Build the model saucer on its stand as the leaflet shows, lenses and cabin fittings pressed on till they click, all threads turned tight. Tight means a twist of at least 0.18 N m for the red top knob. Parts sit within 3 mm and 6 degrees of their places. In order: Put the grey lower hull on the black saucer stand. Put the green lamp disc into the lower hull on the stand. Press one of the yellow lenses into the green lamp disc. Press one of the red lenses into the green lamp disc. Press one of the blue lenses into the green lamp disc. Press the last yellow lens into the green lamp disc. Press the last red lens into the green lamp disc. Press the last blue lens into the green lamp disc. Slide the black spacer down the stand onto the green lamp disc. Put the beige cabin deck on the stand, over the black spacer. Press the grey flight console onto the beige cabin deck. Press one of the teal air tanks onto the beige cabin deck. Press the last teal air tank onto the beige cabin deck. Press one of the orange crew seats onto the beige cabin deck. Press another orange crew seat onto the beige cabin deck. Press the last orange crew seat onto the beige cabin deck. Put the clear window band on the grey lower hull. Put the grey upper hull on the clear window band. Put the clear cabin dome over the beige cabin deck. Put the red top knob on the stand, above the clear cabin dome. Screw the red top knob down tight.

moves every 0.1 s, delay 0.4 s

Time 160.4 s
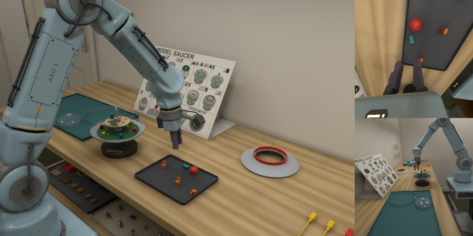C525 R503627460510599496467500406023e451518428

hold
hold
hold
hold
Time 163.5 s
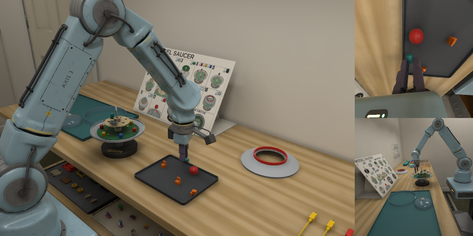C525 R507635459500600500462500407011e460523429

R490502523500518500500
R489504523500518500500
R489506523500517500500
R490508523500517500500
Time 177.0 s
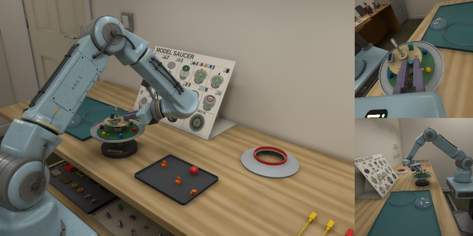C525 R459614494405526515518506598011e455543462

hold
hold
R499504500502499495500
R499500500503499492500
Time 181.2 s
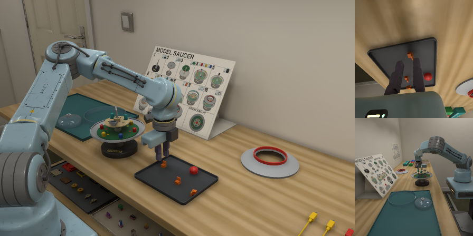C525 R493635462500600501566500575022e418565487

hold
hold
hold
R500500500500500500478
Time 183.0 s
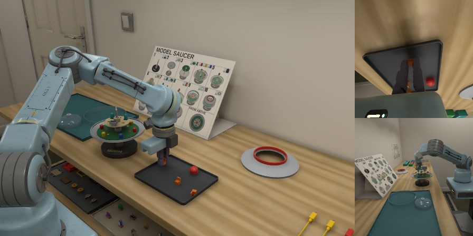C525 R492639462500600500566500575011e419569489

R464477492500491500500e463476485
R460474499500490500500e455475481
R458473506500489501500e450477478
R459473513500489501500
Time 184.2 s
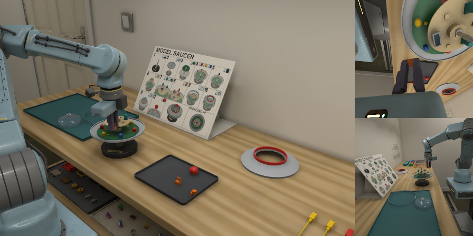C525 R455612468500600500536500593011e375547467

R500508519501495500500
R501505511
R501503506500499500500
hold
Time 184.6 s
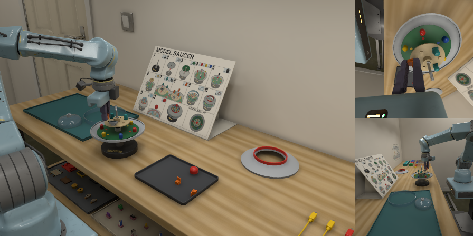C525 R446611483500600499522501598011e368549465

hold
hold
hold
hold
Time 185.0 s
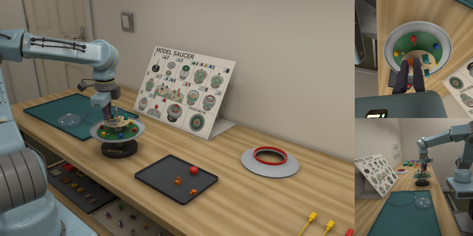C525 R446613489500600500517500599011e368551467

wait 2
R501503500500501500500
R501505500499503499500
R501505500
R500504500
R500504500
R500504501
R500502500
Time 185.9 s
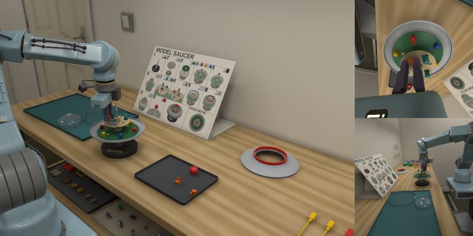C525 R446614489500600500519500598011e368553468

hold
hold
R500502500501500496500
R499503500502500492500e483519502
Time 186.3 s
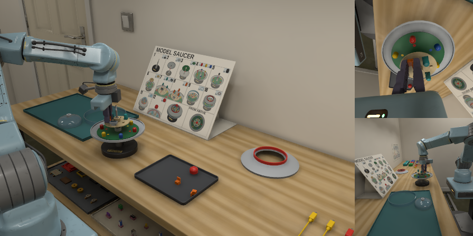C525 R446616489501600499519501598011e368554469

R499505500501500492500
R499507500501500495500
R499508500
R499508500
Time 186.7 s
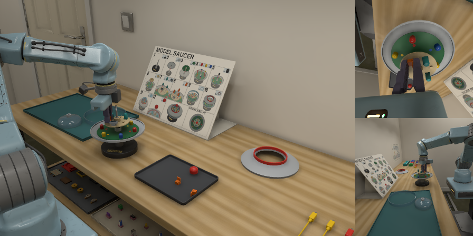C525 R446616489503600500519499598011e367555469

R499508500
hold
hold
R499505500499501504500
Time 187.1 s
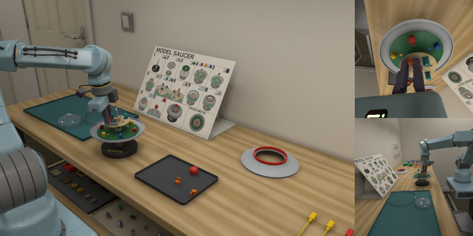C525 R446616489512599502519496598011e362560469

R499501500498502508500
R500500500499502508500
R500499500499501506510
R500499500499500504509
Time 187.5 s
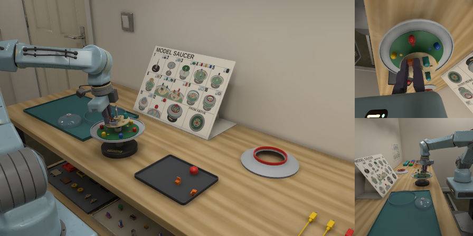C525 R447616489512599502519496598011e362560469

hold
hold
hold
hold
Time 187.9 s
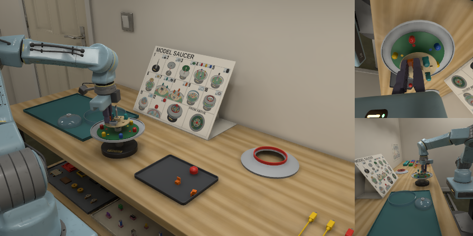C525 R446616489503600500521499598011e367556470

R500494501
R500487501
R501476500
R503468498500498500500
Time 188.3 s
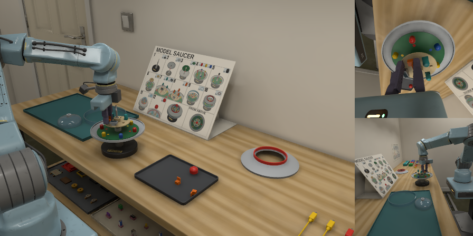C525 R446616489500600499521501598020e368555470

R509470492501494500500
R516478485501490500500
R525490478500487500500e523478492
R532501473500484500500e529480496
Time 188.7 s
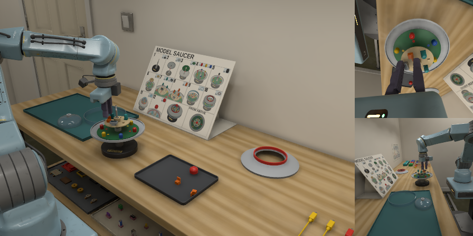C525 R447608489501600499521501598020e369551467

R534511471500483500500
R534515469500482500500
R534519470500482500500
R534520470500482500500e539488500
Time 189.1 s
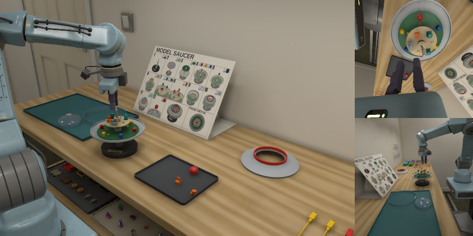C525 R455601482500600500504500600020e375540461

R534522470500483499500
R533523471500483499500
R533524471500482499500
R533524471499482499500e546498499
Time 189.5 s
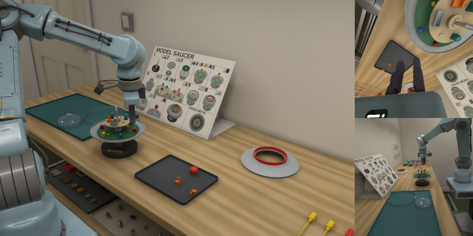C525 R470607469499600501477499597020e391532460

R533526471499483500500e548502500
R532527472500483500500e548504499
R528525475500484499500
R524524479500485499500
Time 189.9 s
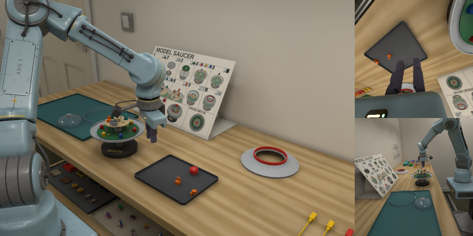C525 R484617457500600501452499588020e410528459

R518519485500489500500
R512513489500493500500
R506508494500496499500
R504505497
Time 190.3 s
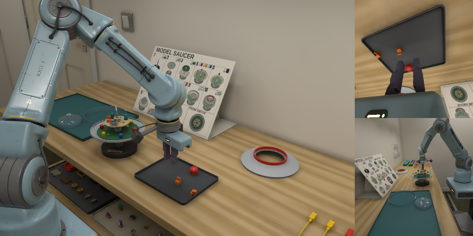C525 R497628445499600500432499573020e430529458

hold
hold
hold
hold
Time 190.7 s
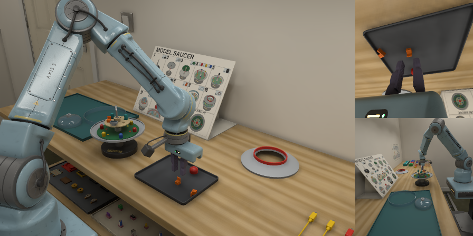C525 R502633441499600501425499566020e440531457

hold
R500506499
R499512499499500500500
R500516499
R500516500e508510508
R501512499
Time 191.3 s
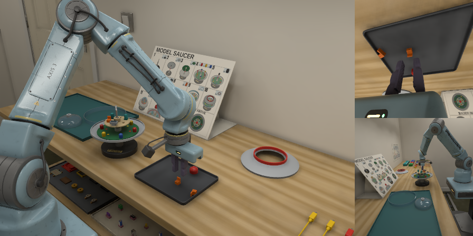C525 R502634441500600501425499566020e441531457

R501506499
R501502499
R500501500
hold
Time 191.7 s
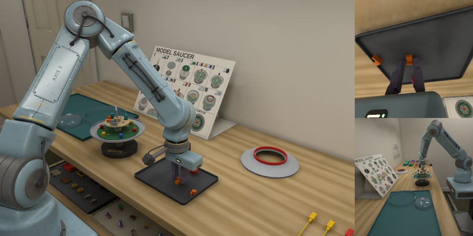C525 R502641441500600500425500566020e444535459

R500500500500500500480
R500500500
hold
hold
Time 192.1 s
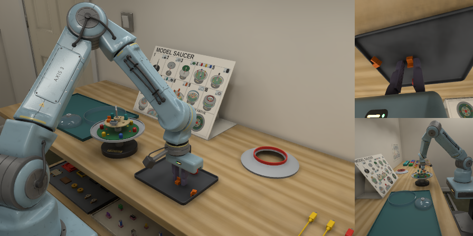C525 R502642441500600500425500566020e445536460

hold
hold
hold
hold
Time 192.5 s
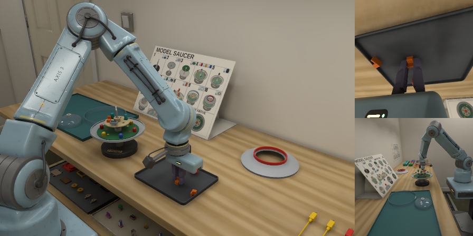C525 R502642441500600500425500566012e445536460

R500494500
R500488500
R500486502
R502488504500499500500
R504489513500497500500
R505489523500496500500
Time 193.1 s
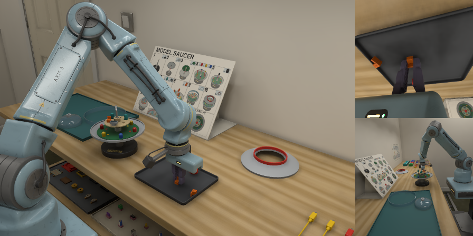C525 R502641441500600500425500566011e445535460

R502487533500494500500e486502508
R496484541500492500500e480501509
R488482545500491500500e474498507
R481482545501492500500e471496504
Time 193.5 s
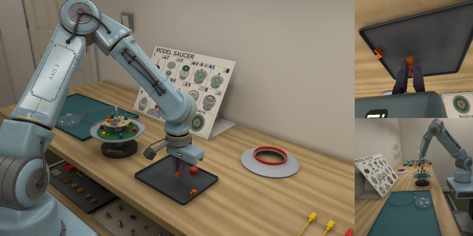C525 R503635443500600500424500565011e442533458

R475483543501492501500
R471484543500491501500
R469484541500491500500
R467485538500492500500e470496498
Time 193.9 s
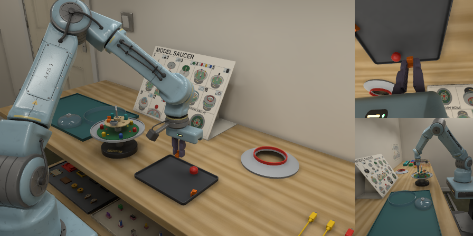C525 R501629460500600499417500556011e433533462

R465485537500491500500e470497498
R463486535500491500500e471497496
R460487531501492501500e472496494
R458490527501492501500
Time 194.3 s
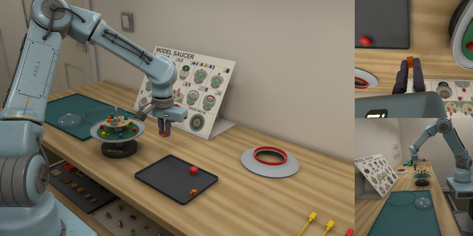C525 R491622476500600500411500546011e420530461

R458493519500492500500
R460496510500493500500
R468499503500494500500
R478500499500496500500
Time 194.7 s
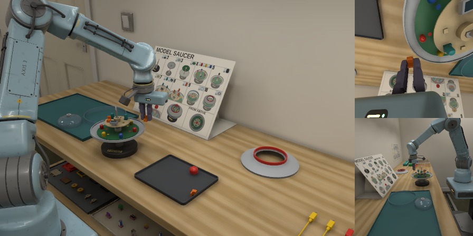C525 R473615493500600500406500533011e407529460

R488501498500498501500
R493500499500499501500
hold
hold
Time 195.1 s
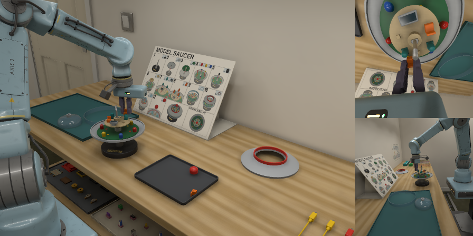C525 R456613498500600500403500523011e398526454

hold
hold
hold
hold
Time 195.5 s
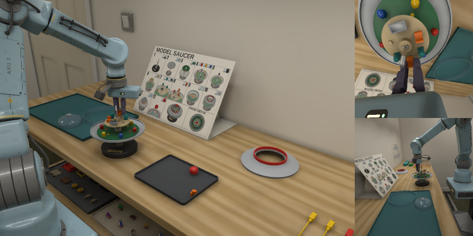C525 R453613498499600500402499521011e396525453

hold
R500501499499498500500
R500503499498497500500
R500504500
R500504500500499499500
R500504500e497503503
R500504500500500500500e497503504
hold
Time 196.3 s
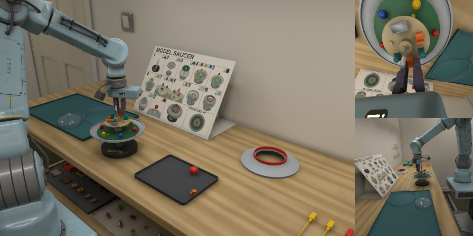C525 R453614498499600499402499519011e396525453

hold
hold
R500502500495500501500
R500504500491500502500
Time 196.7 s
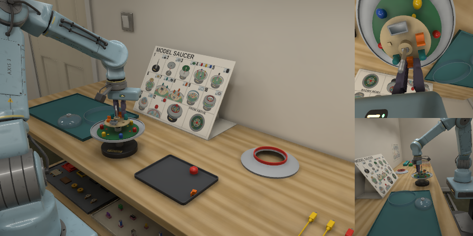C525 R453616498500600499402500518011e396526454

R500505500493500501500
R500506500496500501500
R500507500
R500508500
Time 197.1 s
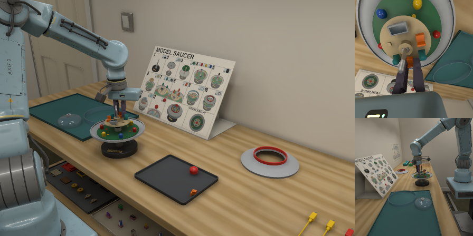C525 R453616498499600496402500518011e396527456

hold
hold
hold
R499503500504499500500
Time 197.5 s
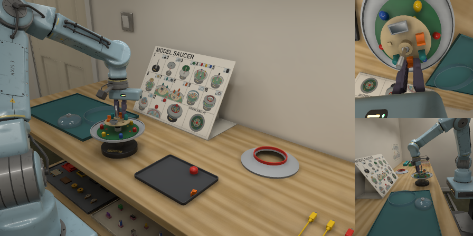C525 R453616498498599488402500518011e396529459

R499500500507498499500
R499499500507498499500
R500498499506499499510
R500498499504500500509
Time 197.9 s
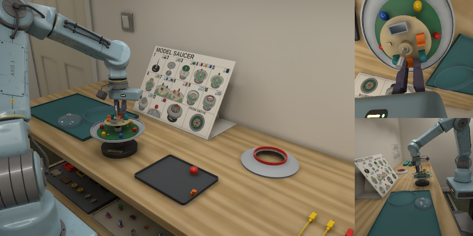C525 R453616498498599488402500518011e396530459

hold
R500500501
hold
hold
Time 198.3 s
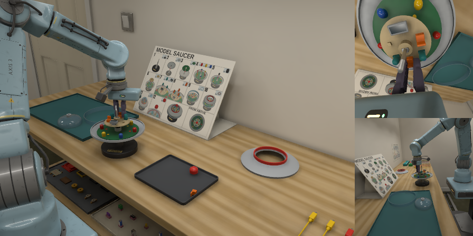C525 R453616498499600496401500516011e396526454

hold
R499494500
R499486500
R500475499e498493488
R503467496
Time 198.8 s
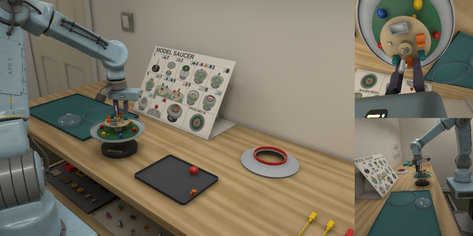C525 R453615498499600499401500516021e396526454

R509468488500501500500
R518477478500503500500
R525490469500503500500e512489484
R529501462500503500500e515491488
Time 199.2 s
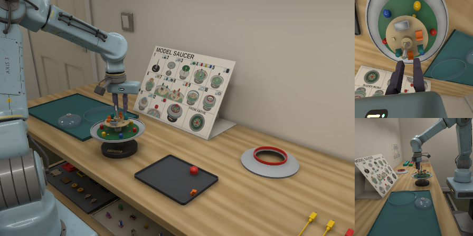C525 R453608497500600499401500516021e396524451

R531509460500503500500e517493491
R532513460500503500500e519495495
R531515460500503500500e520497498
R531516461500503500500e521499500
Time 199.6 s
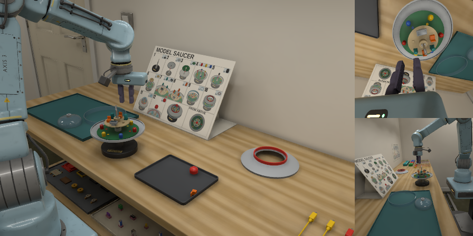C525 R461599487500600499402500520020e400518442

R530517462500503499500e523501502
R530518461500504499500e525502504
R530518462500504500500e527504506
R530519463500503500500e530506506
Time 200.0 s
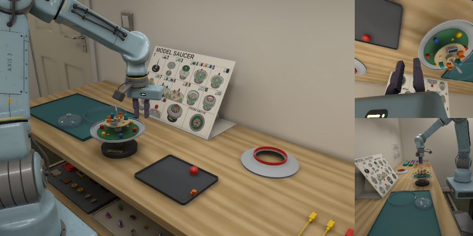C525 R474605470499600500403499524020e408516440

R530520462500503499500e533507506
R530521462500503499500
R529522463500503500500
R528522464500503500500
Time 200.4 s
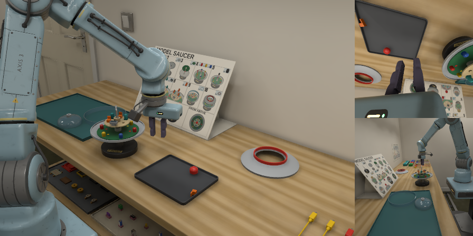C525 R488613453499600500404499529021e419517441

R526521467500503499500e537513503
R523521471500503499500
R517517479
R512512485500502499500
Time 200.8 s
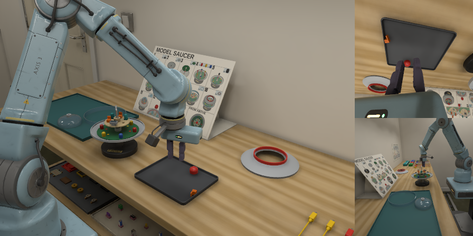C525 R501622437499600500406499533021e435520443

R506507492
R503503496
R501501499
hold
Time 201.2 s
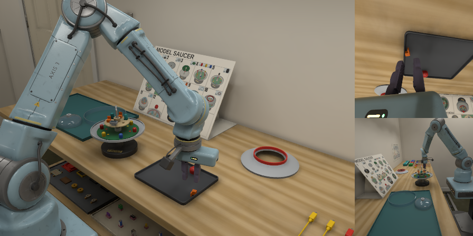C525 R510631426500600501407499537021e450525444

hold
hold
hold
R500506499
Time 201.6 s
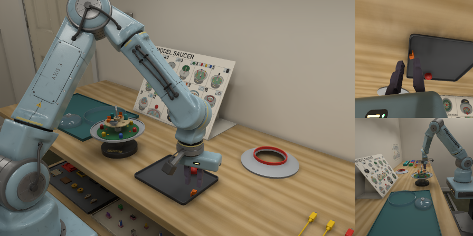C525 R511632424500600500407500538021e453527443

R500512499499500501500
R500517500
R500517500
R501512499
R502507499
hold
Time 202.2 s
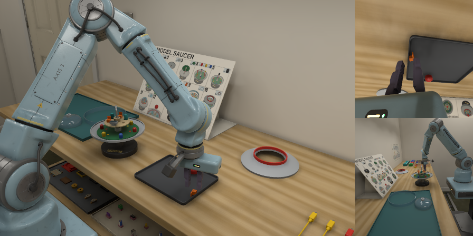C525 R511634424500600500407500537021e455528444

hold
R500500500500500500480
R500500500
hold
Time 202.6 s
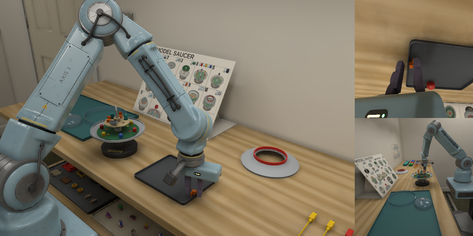C525 R511640424499600500407499537021e458531445

hold
hold
hold
hold
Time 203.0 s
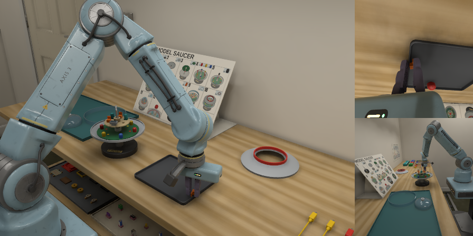C525 R511640424499600500407499538012e459531445

hold
R500494500e495499501
R500489500e492496500
R499487501e491494498
R499489501e492494499
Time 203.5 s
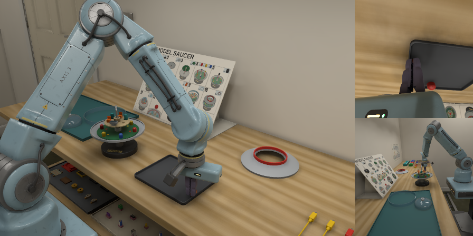C525 R511640424499600500407499538002e459531445

R497496507
R494504512
R491507515
R491506514
